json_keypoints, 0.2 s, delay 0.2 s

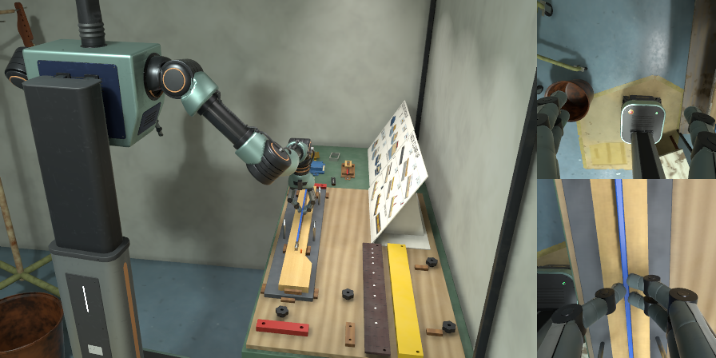R 392 -517 83, 7 -5 -100, 8 -100 5, 0, tips 0 -9 145, 12 8 146, -12 8 146. L 593 181 243, 0 0 -100, 0 -100 0, 126, tips 0 75 145, 12 -74 147, -12 -74 147. Base. Camera -1162 -793 936, 88 23 -42, 25 -97 0
{"right": {"points": [383.9, -510.9, 202.8, 391.6, -506.8, 82.7, 393.2, -526.7, 83.8], "thumb": [0.0, -9.0, 144.7], "index": [11.5, 7.9, 145.9], "middle": [-11.5, 8.3, 145.9]}, "left": {"points": [593.2, 181.0, 362.9, 593.1, 108.1, 242.8, 593.3, 254.2, 243.0], "thumb": [0.0, 75.1, 145.4], "index": [11.5, -74.1, 146.5], "middle": [-11.5, -74.1, 146.5]}, "base": [0.0, 0.0, 0.000]}

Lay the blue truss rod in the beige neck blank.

{"right": {"points": [384.7, -511.4, 201.4, 392.3, -507.1, 81.3, 393.9, -527.0, 82.3], "thumb": [0.0, 11.1, 133.7], "index": [11.5, -8.8, 137.2], "middle": [-11.5, -7.7, 138.1]}, "base": [0.1, 0.0, 0.000]}
